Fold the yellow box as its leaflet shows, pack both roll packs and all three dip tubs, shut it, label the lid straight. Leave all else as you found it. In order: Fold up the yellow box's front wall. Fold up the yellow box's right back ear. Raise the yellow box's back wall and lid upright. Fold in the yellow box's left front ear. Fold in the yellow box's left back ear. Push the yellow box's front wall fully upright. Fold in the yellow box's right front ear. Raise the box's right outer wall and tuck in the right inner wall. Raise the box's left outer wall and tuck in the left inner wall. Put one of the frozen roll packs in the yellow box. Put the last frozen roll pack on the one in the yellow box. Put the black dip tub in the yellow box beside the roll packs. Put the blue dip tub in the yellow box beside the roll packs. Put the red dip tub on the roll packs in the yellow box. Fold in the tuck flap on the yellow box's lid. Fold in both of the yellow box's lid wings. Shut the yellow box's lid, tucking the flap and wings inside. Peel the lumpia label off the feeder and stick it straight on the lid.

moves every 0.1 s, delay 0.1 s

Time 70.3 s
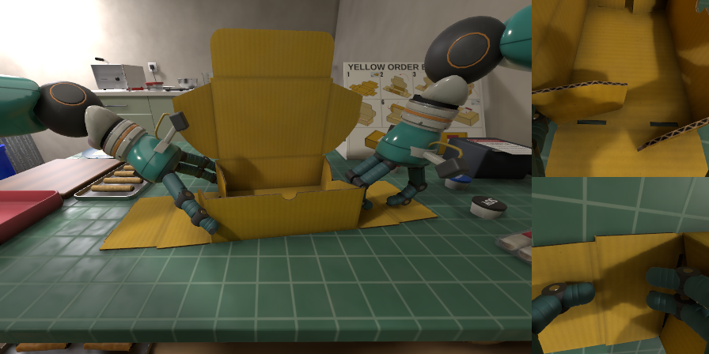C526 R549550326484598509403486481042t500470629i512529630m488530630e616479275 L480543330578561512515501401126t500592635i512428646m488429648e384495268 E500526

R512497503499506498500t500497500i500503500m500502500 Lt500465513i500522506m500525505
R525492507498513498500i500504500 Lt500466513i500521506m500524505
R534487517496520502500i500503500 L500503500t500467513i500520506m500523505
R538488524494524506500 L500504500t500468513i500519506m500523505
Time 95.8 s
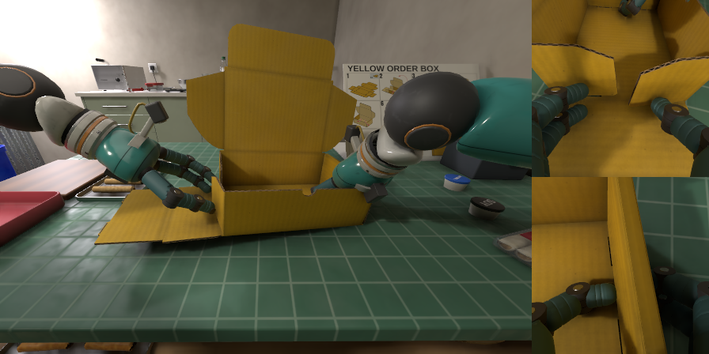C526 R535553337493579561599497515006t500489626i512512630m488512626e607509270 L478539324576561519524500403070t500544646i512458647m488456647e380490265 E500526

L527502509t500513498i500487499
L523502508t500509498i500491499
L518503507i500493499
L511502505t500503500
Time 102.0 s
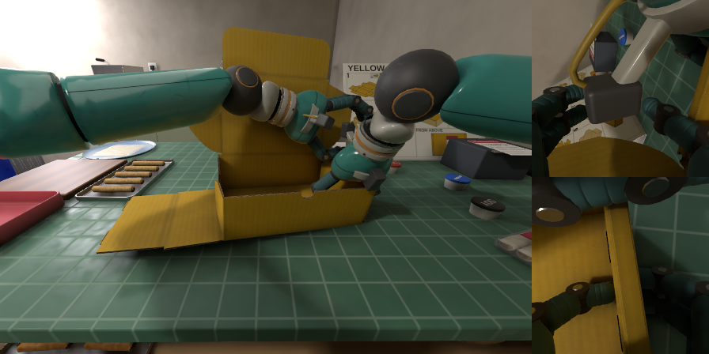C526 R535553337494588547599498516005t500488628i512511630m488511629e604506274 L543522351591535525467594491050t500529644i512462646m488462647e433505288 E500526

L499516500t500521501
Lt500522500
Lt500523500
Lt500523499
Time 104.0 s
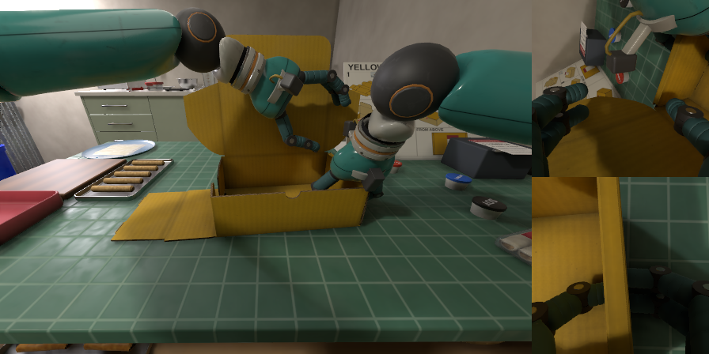C526 R536552334499588547600499504004t500489629i512509631m488510628e603507273 L522513343583550524454586478068t500548645i512462646m488462647e411491288 E500526

R500501493500510500500e492511498 L448504483479487508500e460480487
R500501494500509500500t500508495i500496498m500491495e491515495 L447504483477485507500t500496500e464481485
Rt500502499i500499500m500498499e494510496 L447505483477485507500e466481484
R500501499t500499500i500501500m500501500 L447503483477485508500
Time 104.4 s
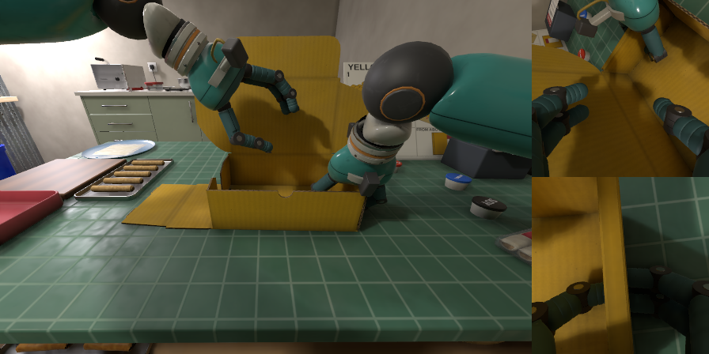C526 R536552331505588547600498493005t500488629i512510631m488510629e600512272 L499515336572566522455568442060t500540645i512462646m488462647e394482281 E500526

Rt500498500i500502500m500502500 L447504483477486508500
Rt500497499i500503499m500503499 L449504484478486507500
Rt500495500i500507500m500505500 L451504485480488508500
R500500500t500494500i500507500m500506501 L455503488484492508500
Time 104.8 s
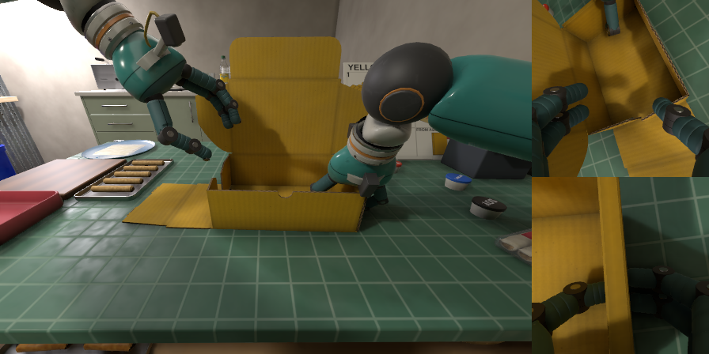C526 R536552331505588547600498493012t500485629i512513631m488513628e600512272 L476516328560579512465540415060t500540645i512462646m488462647e383475273 E500526

R500499499t500488500i500513500m500514502 L465503493492498507500
R501498499500499500500t500488501i500512499 L473503497499504507500
R501496499500497500500 L477503500503508507500
R501495499500496500500 L479503501505509506500
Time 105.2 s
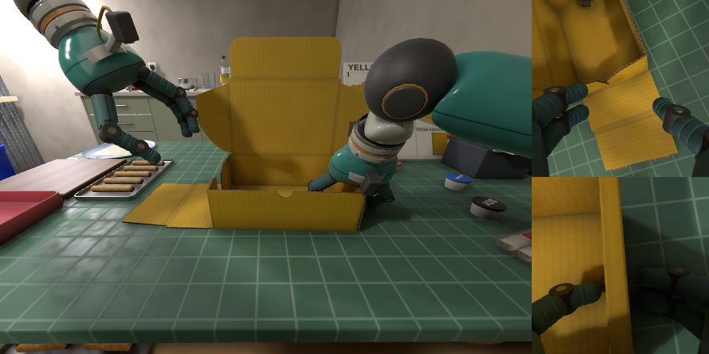C526 R536551331504588547600498495036t500472630i512526631m488526630e600511272 L462518326552585507458532415060t500540645i512462646m488462647e379472269 E500526

R501494499500495500500m500502500 L480503501506510506500
R500490498499493500500t500495500i500505500m500505500 L480503501506510507500
R499479498498489501500t500496500 L481502501506509506500
R499469498497485501500t500497499m500504500 L482502500505509505500e495492494
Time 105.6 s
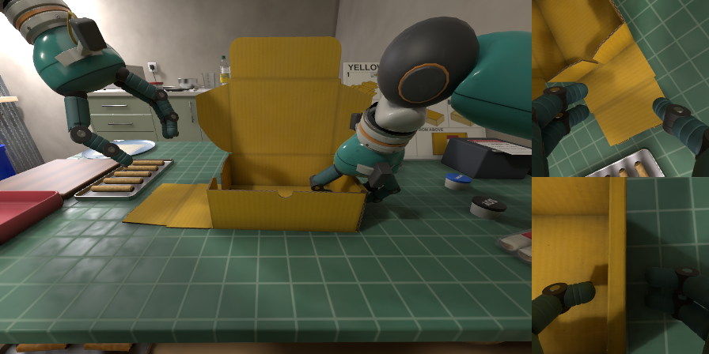C526 R536545330498589546600499507045t500468630i512530630m488530630e604508272 L453519326545589508443535425060t500540645i512462646m488462647e376470266 E500526

R499466497497484501500 L485502500504507505500
R499470498498486501500e511479505 L490502500503505504500
R499485499498492501500 L495501500
R499496500
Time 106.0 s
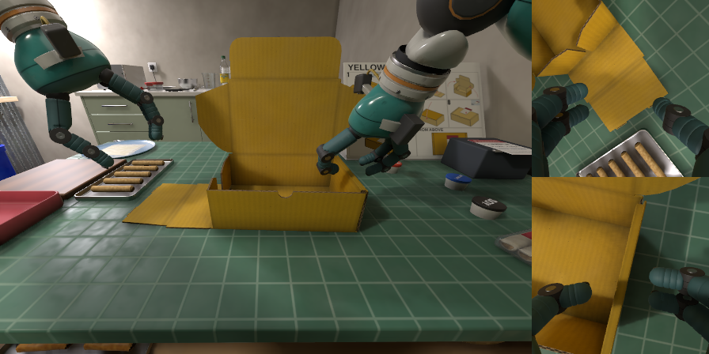C526 R535533329488590542597501526048t500467629i512532630m488532630e608500274 L448519326540591509436535432060t500540645i512462646m488462647e375468265 E500526

R500500500
R500500500500500500500
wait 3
L500500499
hold
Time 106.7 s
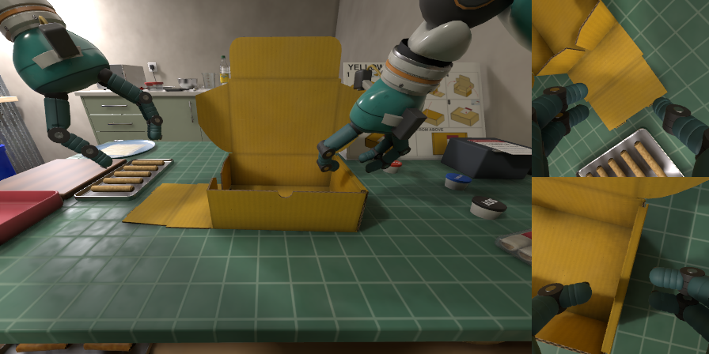C526 R535533329488590542596501526048t500467629i512532630m488532630e608500274 L448519326540591509436535432060t500540645i512462646m488462647e375468265 E500526

L500500500
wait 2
Lt500503501i500497501m500497501
Lt500513503i500487502m500487502
Lt500525502i500479502m500479502
Lt500530500i500470500m500470500
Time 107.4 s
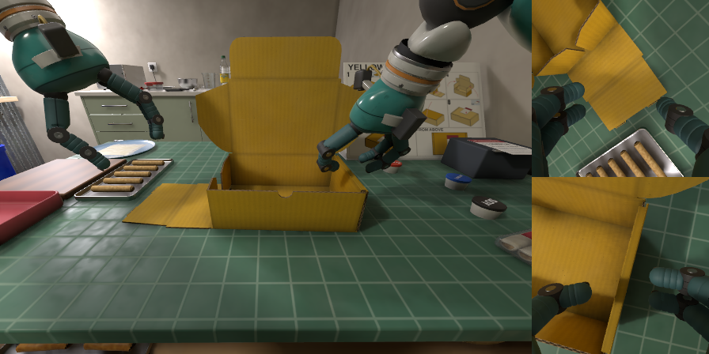C526 R535533329488590542596501526048t500467629i512532630m488532630e608500274 L448519326540591509436535432083t500551648i512451649m488451649e375468265 E500526

Lt500521499i500479499m500478499
Lt500512498i500484498m500484498
Lt500507498m500493498
Lt500504499
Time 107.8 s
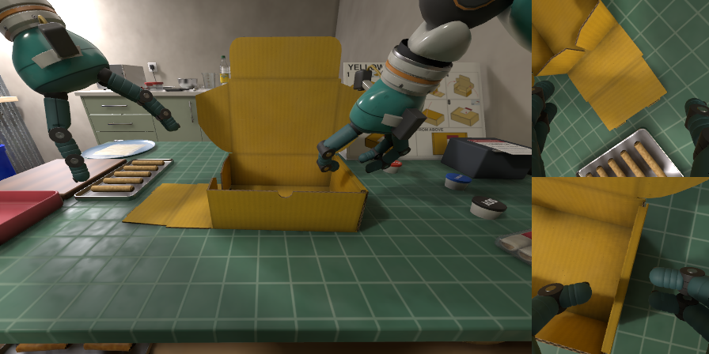C526 R535533329488590542596501526048t500467629i512532630m488532630e608500274 L448519326540591509436535432126t500573647i512427647m488428647e375468265 E500526

Lt500500499i500500499m500500499
R493500501499495498500 L500501500500501500500t500489500i500510500m500509500
R483500503497487496500 L500503501501502501500t500488500i500511500m500512500
R473500505495480494500 L500505502501503502500t500490499i500511499m500511499
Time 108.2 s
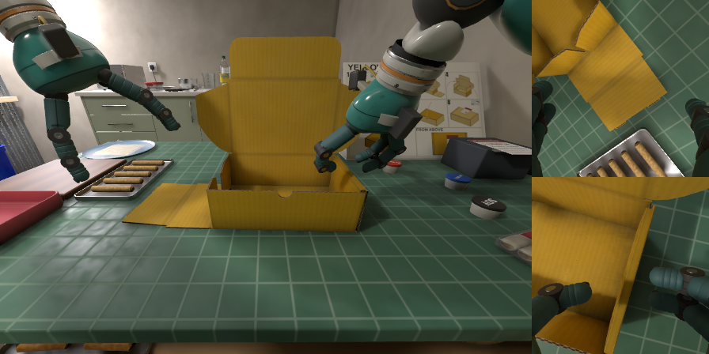C526 R531533330487591538594499535048t500467629i512532630m488532630e605499277 L448520327540591509435535433115t500567646i512435647m488435647e375468265 E500526

R465500507494475492500 L500506502501503502500t500492499i500510499m500510499
R465504507494474491500 L500506502501504502500t500493500i500510500m500511500
R469512505495477492500 L500507502501504502500t500494500i500512500m500513500
R479525503497485496500 L501507502501504502500t500494500i500512500m500513500
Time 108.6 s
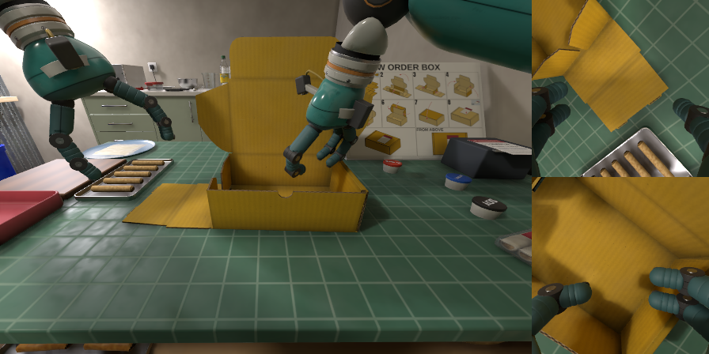C526 R517536332487596525574493567048t500467629i512532630m488532630e591496287 L448523327537592508430534437093t500558646i512447647m488448647e377469267 E500526

R492537502499494499500 L501507502502504502500t500493500i500512497m500512495
R500538501e499514494 L501506502502504502500t500493499i500512491m500512489
R501529500500500500500 L500506502501505502500t500492500i500513486m500512485
R501520500 L500506502501505503500t500491497i500508489m500504493
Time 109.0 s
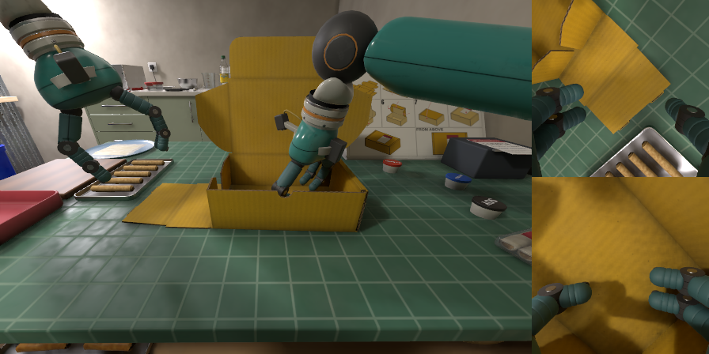C526 R515551333487596523570493571048t500467629i512532630m488532630e589501285 L448525328535593507425533443068t500550645i512463639m488464637e378471268 E500526

R500514499 L500507502501504503500t500490494m500504494
R502509498 L500507502501504502500t500490490i500501496
R503509496 L500507503502504502500t500491488m500502497
R504508494t500498502 L501507503502504502500t500496493i500501498
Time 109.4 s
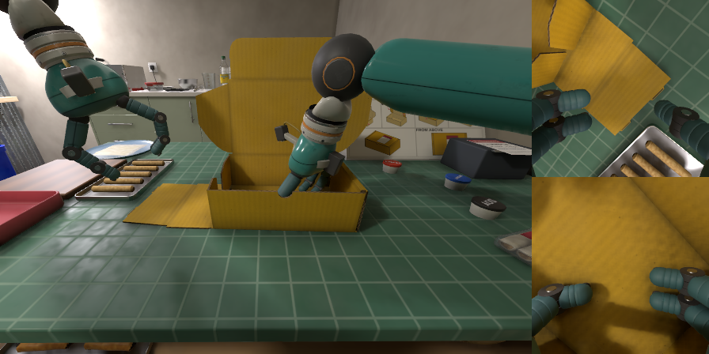C526 R515553332486596524570493571047t500468628i512532630m488533629e589503284 L448529329532595507420531449051t500537636i512468631m488468631e379472270 E500526

R505508492t500498503m500499502 L501506502501504502500t500498495
R506508491 L500506502501504503500t500498497
R506508492t500497503 L500506503502504503500t500499502i500502499m500502499
R506509492t500496503 L501506503502504502500t500500501i500500501m500499500
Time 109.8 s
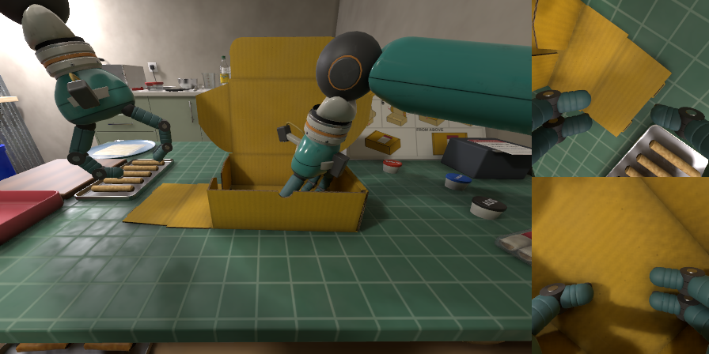C526 R516553330486596524570493571046t500469628i512532630m488532630e591503283 L448532330529596507416529454048t500534631i512468630m488468631e381473271 E500526

R505509491t500496503m500500502 L501506503501504502500t500500499i500499500
R505510493t500495503 L501506503501505502500i500499500m500499500
R504512495t500495504 L500506503501504502500t500499497
R503513496t500494504 L500506502501504503500
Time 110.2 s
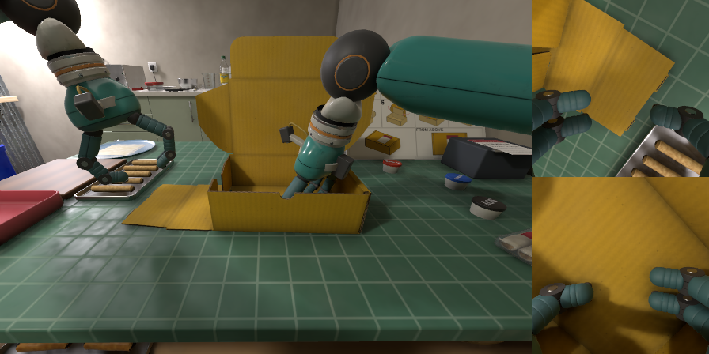C526 R516553329486596524570493571046t500469628i512532630m488532630e592503283 L448535331526596507412527461048t500534630i512468630m488468630e382475272 E500526

R503515496m500501503 L501506502502504503500
L501505503502504502500
R503516496t500493505 L500505503501503501500
hold
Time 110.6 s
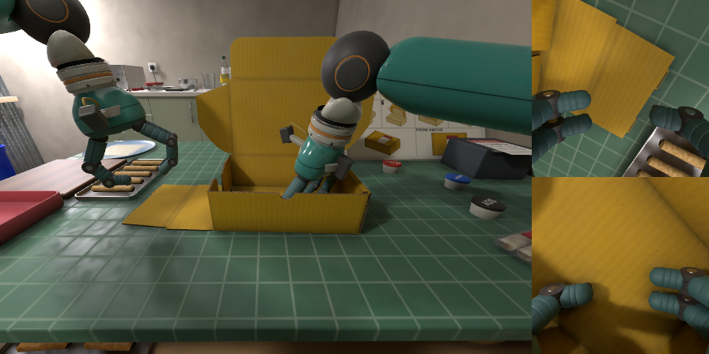C526 R516553329486596524570493571046t500469628i512532630m488532630e592503283 L448537332523597508409525466048t500533629i512468630m488468630e383476274 E500526

hold
Rt500492505
R503517496
Rm500502504
hold
Rt500493505
L500500502
Rm500503504
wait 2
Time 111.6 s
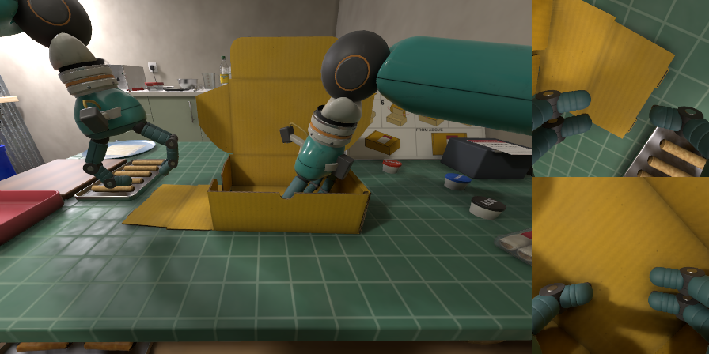C526 R517553329486596524570493571046t500468628i512532630m488531630e592503283 L448537332523597508409525466048t500533629i512468630m488468630e383476274 E500526

Rt500493504 L495509505
L490518508
Rm500504504 L489525506
Rm500504505 L492526503
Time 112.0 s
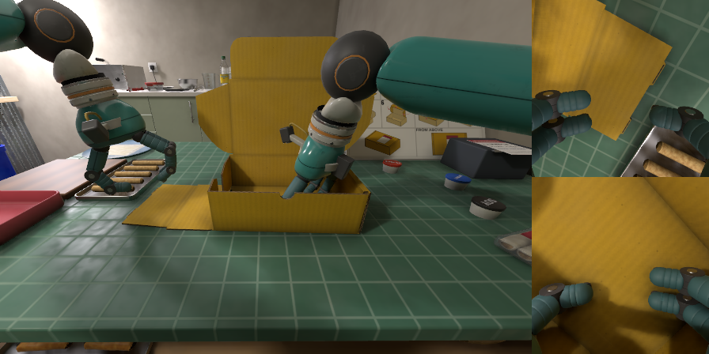C526 R517553329486596524570493571046t500468628i512532630m488531630e592503283 L445544334523597508409525466048t500533629i512468630m488468630e383479273 E500526

R503518496t500494504 L496521501
L499513501
Rm500505505 L500507501
L500505501
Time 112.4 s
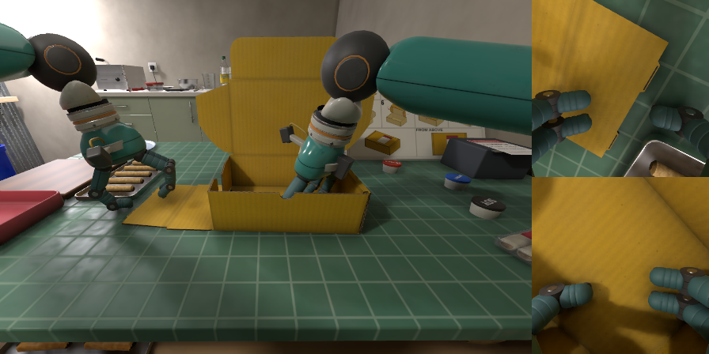C526 R517553329486596524570493571046t500468628i512532630m488531630e592503283 L444550334523597508409525466048t500533629i512468630m488468630e384482273 E500526

hold
L500503501
Rm500506505 Lt500501501
Lt500501502
L501502502
L505502502e502498503
L509501502
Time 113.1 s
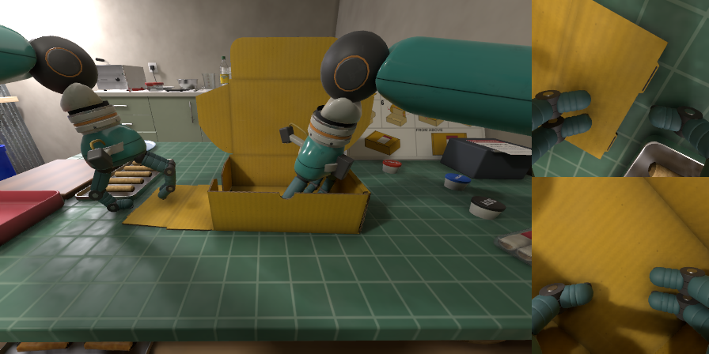C526 R516553329486596524570493571046t500469628i512532630m488532630e591504283 L444550335523597508409524466048t500533629i512468630m488468630e384481273 E500526

Rt500494504 L510501501
Rm500506506 L509501501
L509502501t500501501
Rt500495504m500507506 L508502501
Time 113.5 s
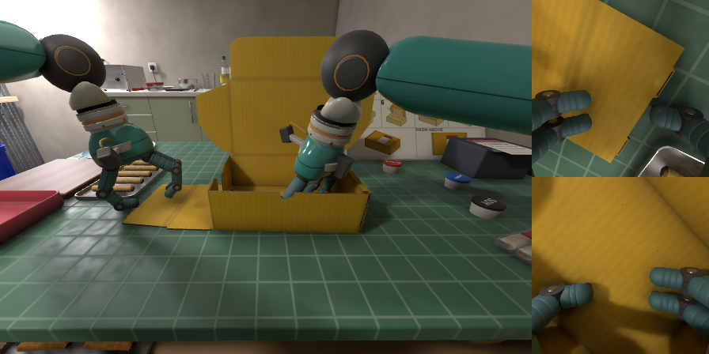C526 R516553329486596524570492571046t500469628i512532630m488532630e592503283 L448550335523597508409524466048t500533630i512468630m488468630e386482275 E500526

L507502500
L506502500t500499501
L505501500
Rt500494503 Lt500497500
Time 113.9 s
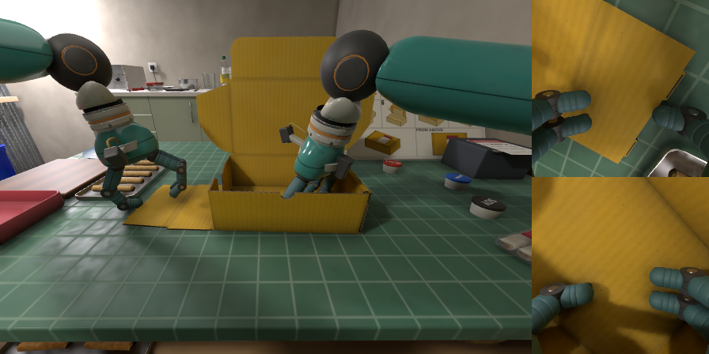C526 R517553329486596524570492571046t500469628i512532630m488532630e592503283 L449550335522597508409524467051t500536630i512468630m488468630e386482275 E500526

Lt500496500
Rm500507506 L505501500t500495499
hold
L505500500t500494499
L505497500
Rm500508506 L506494500t500493500
L507492500
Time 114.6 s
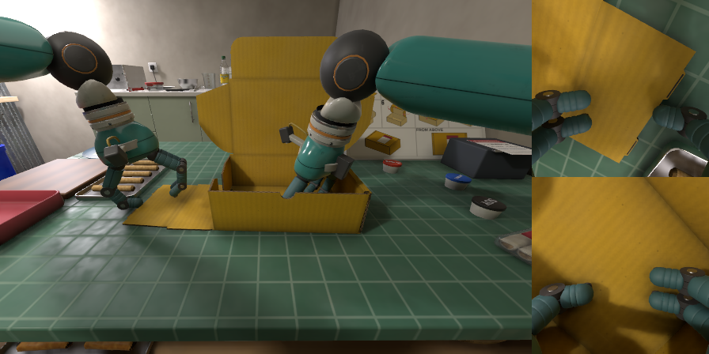C526 R517553329487596524570492571046t500469628i512532630m488532630e592503283 L449549335522597508409524467051t500536631i512468630m488468630e386481275 E500526

Rt500495504 L508491500t500492500
L509492500
L509492500t500491499
L510492500t500490499
